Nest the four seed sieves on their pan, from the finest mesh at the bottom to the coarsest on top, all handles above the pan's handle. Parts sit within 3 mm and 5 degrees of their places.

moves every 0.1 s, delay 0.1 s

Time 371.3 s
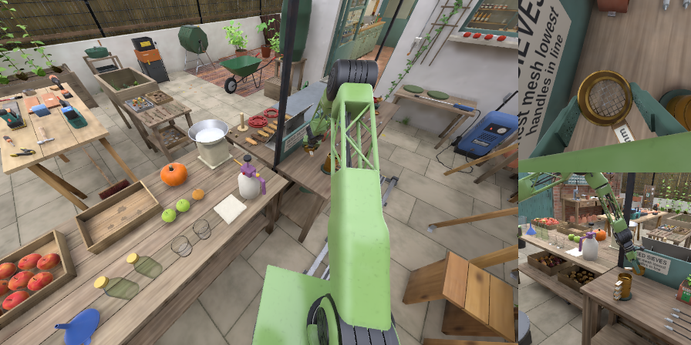C548 R598701493516585550595500470081e581550395

R522474479498478501500
R524477477500478501500
R526480475501479500500
R529481474501477500500
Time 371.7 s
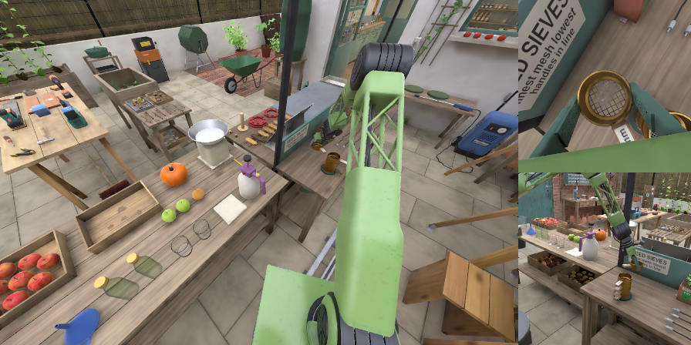C548 R608688483497587549600500507081e594539385

R532480471502475501500
R533481470503475502500
R531483471504476503500
R526490476503481502500
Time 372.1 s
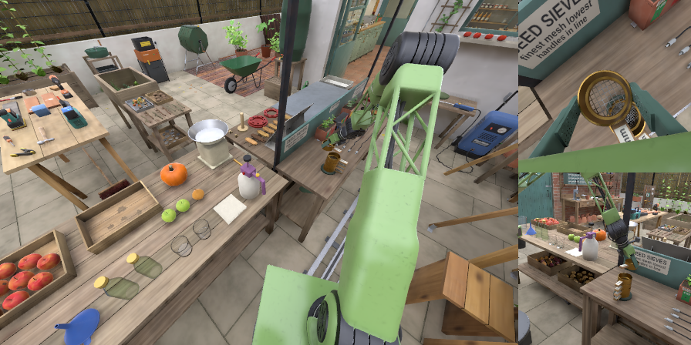C548 R619680473481586548593500537081e609533376

R521496481502487502500
R513501488502492501500
R507504494501496501500
R502504498
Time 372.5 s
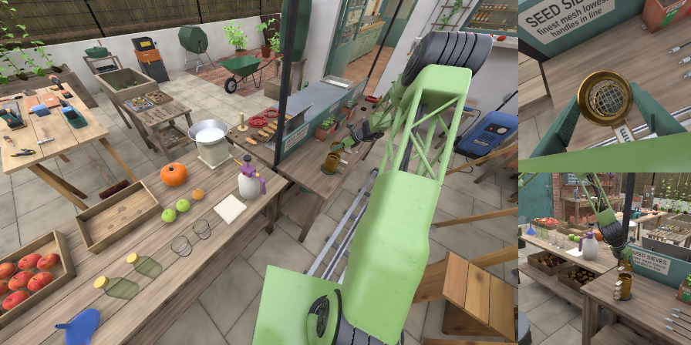C548 R630677463467583545580500559081e620532371

hold
hold
hold
R500508500
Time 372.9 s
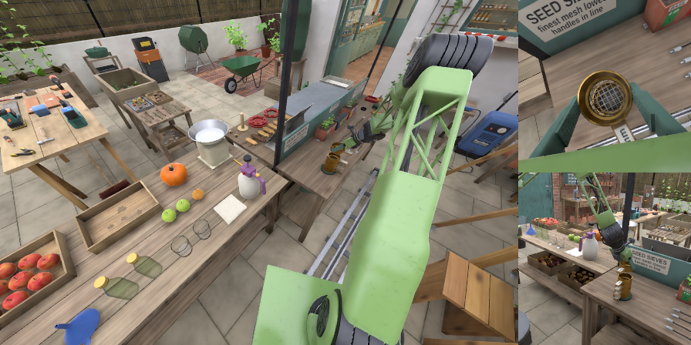C548 R630678462466582545580500560081e621533371

R500516500
R500521500
R500520500
R500516500500500499500
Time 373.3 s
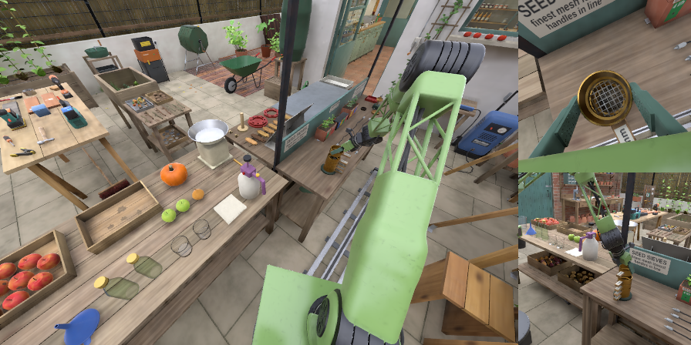C548 R630683462466582545580501560081e622537373

R500513500
R500508500
R500506500
R500505500
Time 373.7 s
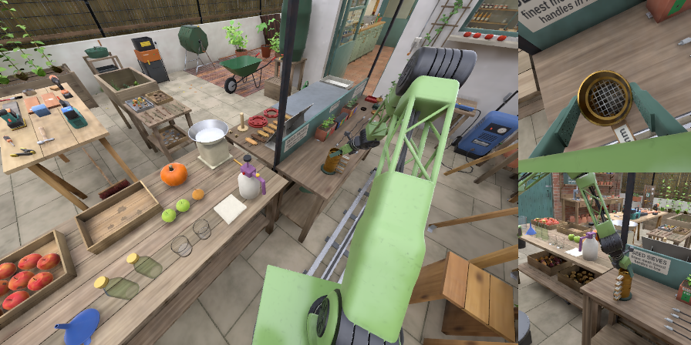C548 R630689463466583545580500560081e623541376

R500504500
hold
hold
R500501500500500500523
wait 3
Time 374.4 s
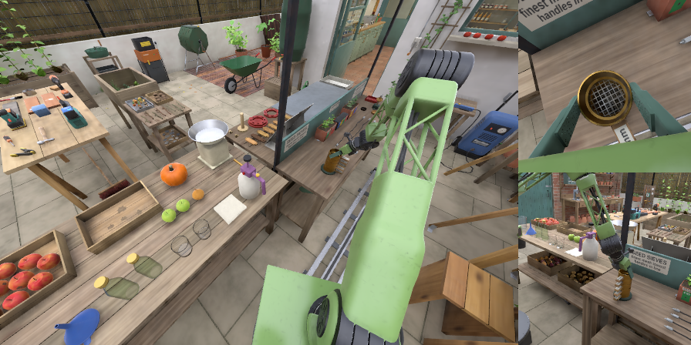C548 R630691463466583545580500560081e624542377

hold
hold
hold
hold
